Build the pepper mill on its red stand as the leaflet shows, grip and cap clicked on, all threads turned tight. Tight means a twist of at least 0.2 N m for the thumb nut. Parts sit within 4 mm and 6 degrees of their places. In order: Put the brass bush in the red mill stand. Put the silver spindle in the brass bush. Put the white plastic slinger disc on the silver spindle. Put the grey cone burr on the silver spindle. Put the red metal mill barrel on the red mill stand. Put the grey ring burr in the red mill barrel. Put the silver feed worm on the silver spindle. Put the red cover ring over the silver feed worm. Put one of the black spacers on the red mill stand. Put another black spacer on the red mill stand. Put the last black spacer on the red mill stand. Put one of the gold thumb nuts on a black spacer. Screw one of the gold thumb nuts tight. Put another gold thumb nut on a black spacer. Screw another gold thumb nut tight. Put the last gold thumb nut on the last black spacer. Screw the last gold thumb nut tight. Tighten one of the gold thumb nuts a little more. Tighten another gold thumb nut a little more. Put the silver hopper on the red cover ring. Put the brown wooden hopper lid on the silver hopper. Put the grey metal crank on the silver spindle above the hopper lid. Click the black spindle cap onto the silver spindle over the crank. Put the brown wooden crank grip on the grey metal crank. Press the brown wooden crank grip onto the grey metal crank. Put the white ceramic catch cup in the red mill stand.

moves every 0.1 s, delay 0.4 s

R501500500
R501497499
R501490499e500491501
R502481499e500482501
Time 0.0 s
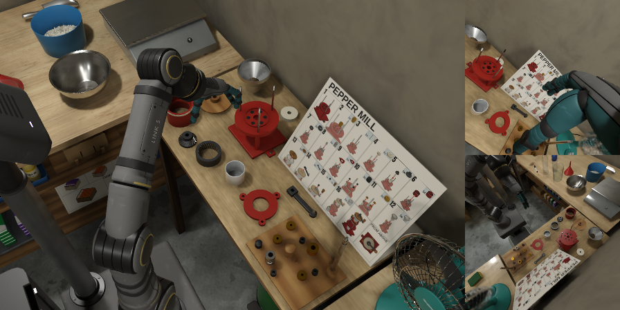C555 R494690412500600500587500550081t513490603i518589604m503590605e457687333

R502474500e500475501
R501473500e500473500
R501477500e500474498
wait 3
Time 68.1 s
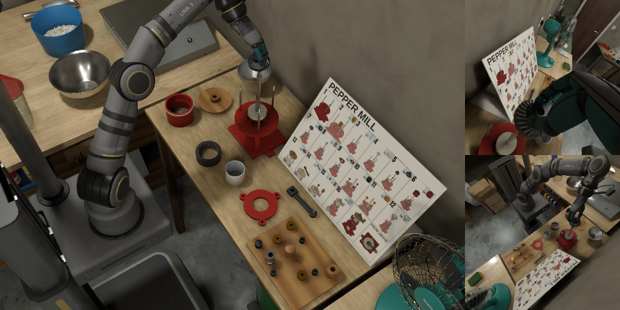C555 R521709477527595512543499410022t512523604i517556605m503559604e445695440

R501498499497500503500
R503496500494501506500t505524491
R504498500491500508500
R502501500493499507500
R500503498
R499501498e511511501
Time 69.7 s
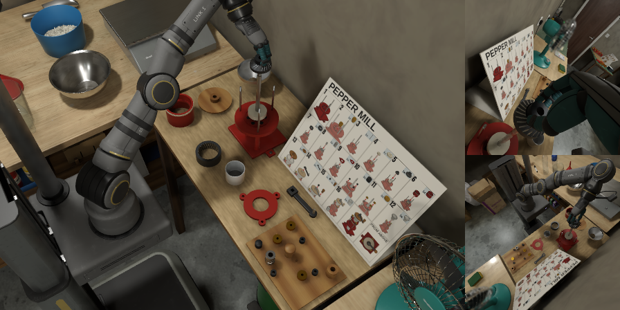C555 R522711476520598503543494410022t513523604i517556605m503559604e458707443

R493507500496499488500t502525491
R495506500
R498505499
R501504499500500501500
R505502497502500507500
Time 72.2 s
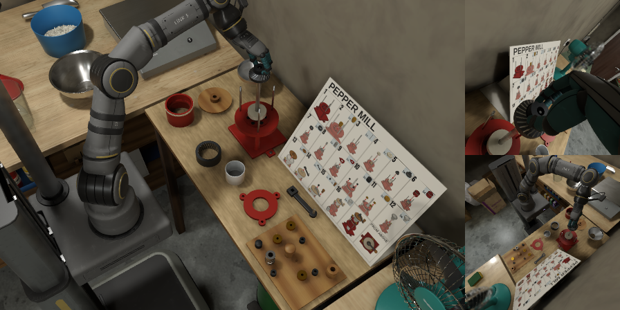C555 R522720477518598507573491432022t513523604i517556605m503559604e437689437

hold
hold
R501499500500500501500
R501497499501500502500
R502496499
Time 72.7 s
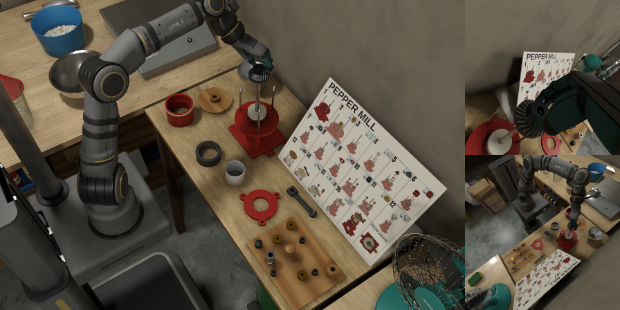C555 R521720477517598511584491447022t513523604i517556605m503559604e433684429

R502497499501502501500
R501499499500508500500
R501501499500515500500
R501502499500521500500
R501502500500524500500
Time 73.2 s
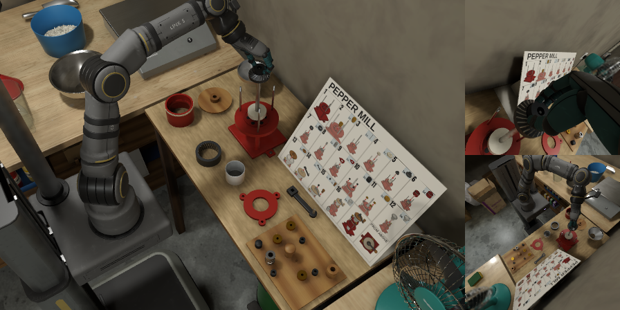C555 R521720477515598511584493447022t512524604i517556605m503560604e434684429

R501502500500525500500
R501503500500525500500
R502503499500524500500
R502503499500523500500
R502503499499517501500
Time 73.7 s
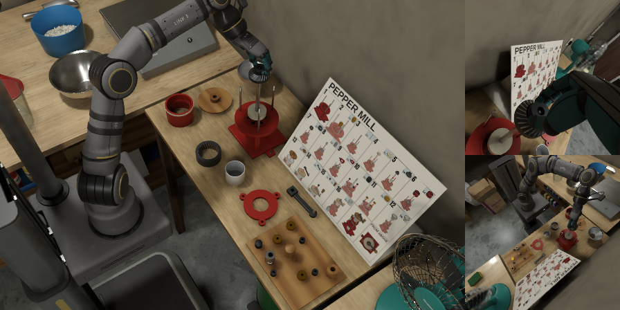C555 R521720477518598508569493428022t512524604i517556605m503560604e436688435

R501503500
hold
R501503500500501500500
hold
hold
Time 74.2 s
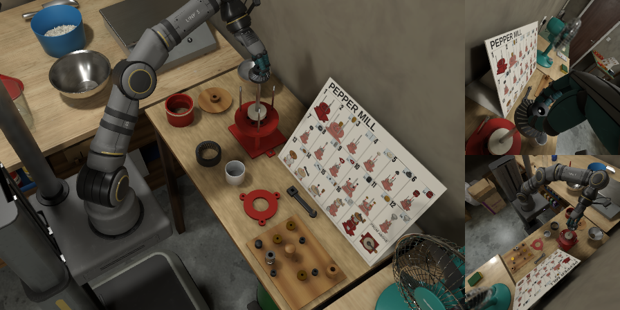C555 R522720477519598502545493411022t511524604i517556605m503560604e446699444

hold
R502499500499500502500
R503497500498500503500
R503496500
R502497500499498502500
R500498499500492501500
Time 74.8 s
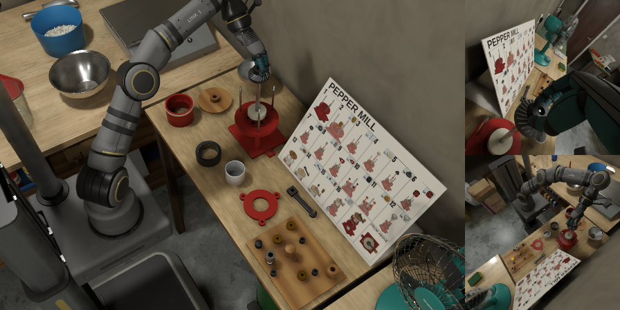C555 R522720477519598501543493410022t511524604i517556605m503560604e447700444

R500501499500485500500
R499501498500479500500
R498502499500476500500t505524490m500494498
R499503499500475500500
R499503499500475500500
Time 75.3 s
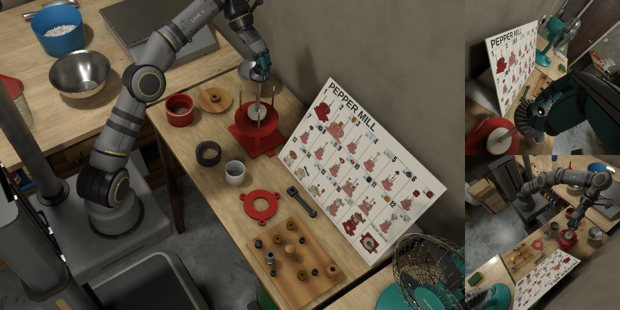C555 R522720477516599500547493412022t511524604i517556605m503560605e450703445

R499503499500475500500
R499503500500477500500
R500503500500483500500
hold
hold
